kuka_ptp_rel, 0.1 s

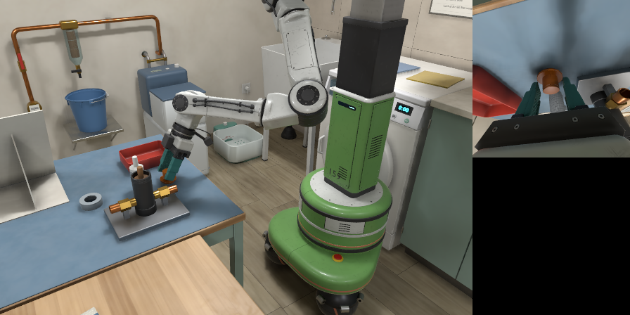R joints -74 51 111 116 -25 -72 -51, 740 -9 832, 48 -1 -88, 2 100 0, 46. Torso joints 515. Camera 1068 933 1415, -46 -75 -48, -85 53 -1

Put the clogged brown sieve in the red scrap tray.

PTP_REL {A1 -0.17, A2 0.14, A3 -0.03, A4 0.60, A5 -0.10, A6 -0.42, A7 -0.10}
